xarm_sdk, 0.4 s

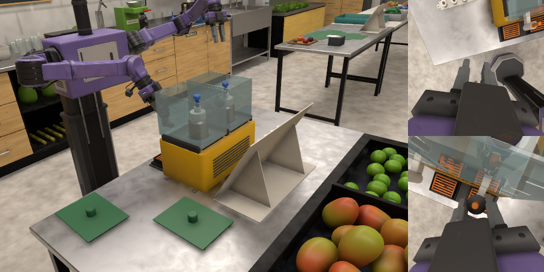R 532 -7 226, 42 27 -87, 54 -84 0, 37. L 474 428 427, 27 -12 -96, -40 -92 0, 26. Base. Camera 1455 -805 718, -60 66 -45, 76 65 -4
right.set_servo_cartesian([531.5, -6.7, 226.4, 180.0, -29.6, 32.7])
right.set_gripper_position(335)
left.set_servo_cartesian([474.4, 428.2, 427.2, 180.0, -17.0, -23.7])
left.set_gripper_position(231)
base.move(0.0, 0.0, 0.0)

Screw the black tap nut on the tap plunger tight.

right.set_servo_cartesian([531.8, -5.9, 226.1, 180.1, -29.5, 1.2])
right.set_gripper_position(245)
left.set_servo_cartesian([474.6, 428.4, 427.0, 179.9, -17.1, -23.7])
